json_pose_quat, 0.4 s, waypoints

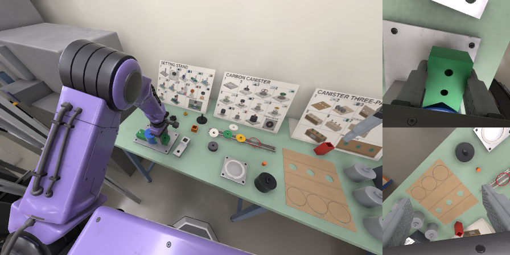R 351 -330 417, 0 0 -100, 64 77 0, 94. L 490 272 74, 0 0 -100, -99 14 0, 48. Base. Camera 126 19 647, 63 16 -76, 24 -97 0
{"right": {"position": [0.351, -0.330, 0.417], "rotation": [0.000, -0.342, -0.940, 0.000], "gripper": 0.094}, "left": {"position": [0.490, 0.272, 0.074], "rotation": [0.001, -0.655, 0.755, 0.000], "gripper": 0.048}, "base": [0.000, 0.000, 0.000]}

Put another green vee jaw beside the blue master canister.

{"left": {"position": [0.490, 0.272, 0.037], "gripper": 0.038}}
